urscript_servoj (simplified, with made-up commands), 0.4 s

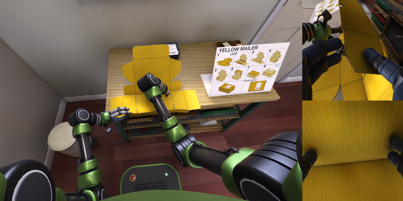R joints -25 15 94 -43 -108 -74, 570 -87 21, 28 3 -96, -1 100 3, 100, tips 0 -60 145, 12 57 146, -12 57 147. L joints 14 -10 113 41 -99 -81, 441 98 64, 26 -95 -17, -4 17 -99, 30, tips 0 24 145, 12 -23 146, -12 -23 146. Torso joints 529. Base. Head -5 59. Camera 98 -4 759, 51 -5 -86, -9 -100 0
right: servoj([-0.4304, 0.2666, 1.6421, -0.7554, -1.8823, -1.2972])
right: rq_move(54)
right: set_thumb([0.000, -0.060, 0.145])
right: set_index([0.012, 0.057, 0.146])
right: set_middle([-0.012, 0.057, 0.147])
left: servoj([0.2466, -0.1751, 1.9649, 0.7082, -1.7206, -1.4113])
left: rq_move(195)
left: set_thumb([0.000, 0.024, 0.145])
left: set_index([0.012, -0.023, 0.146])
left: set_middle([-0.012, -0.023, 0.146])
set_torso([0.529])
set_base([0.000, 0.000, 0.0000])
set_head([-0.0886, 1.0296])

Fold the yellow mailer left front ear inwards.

right: servoj([-0.4406, 0.2612, 1.6180, -0.7800, -1.8679, -1.2880])
right: rq_move(84)
right: set_index([0.012, 0.046, 0.148])
right: set_middle([-0.012, 0.058, 0.147])
left: servoj([0.1118, -0.0488, 1.8690, 0.6955, -1.6852, -1.3106])
left: rq_move(194)
set_base([0.000, 0.000, -0.0005])
